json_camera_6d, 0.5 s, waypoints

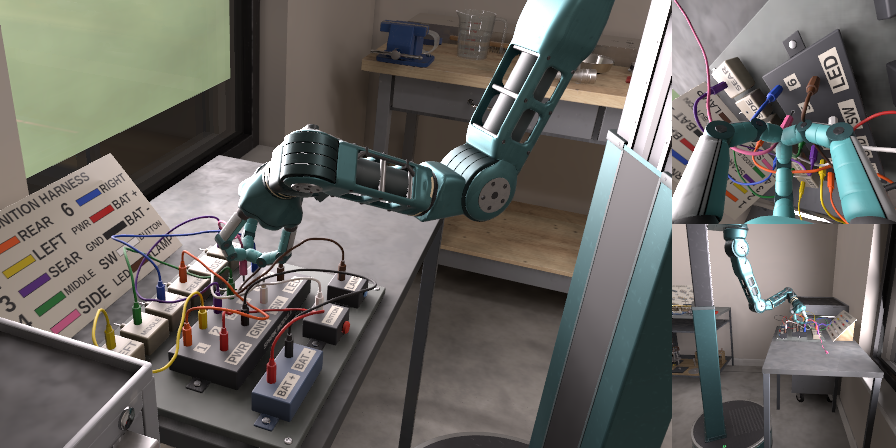R -134 49 995, -41 74 54, 12 63 -77, 0, tips 0 -10 137, 4 2 136, -9 5 137. Base. Camera 1397, 6 -89 -46
{"arm": {"position": [-0.134, 0.049, 0.995], "rotation": [0.906, 0.249, 0.343, 0.118, 0.629, -0.768], "gripper": 0.000, "thumb": [0.000, -0.010, 0.137], "index": [0.004, 0.002, 0.136], "middle": [-0.009, 0.005, 0.137]}, "base": [0.000, 0.000, 0.000]}

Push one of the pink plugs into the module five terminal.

{"arm": {"position": [-0.136, 0.059, 0.999], "rotation": [0.906, 0.248, 0.343, 0.118, 0.630, -0.768], "gripper": 0.000, "thumb": [0.000, 0.000, 0.130], "index": [-0.007, -0.004, 0.128], "middle": [0.003, -0.002, 0.128]}, "base": [0.000, 0.000, 0.000]}
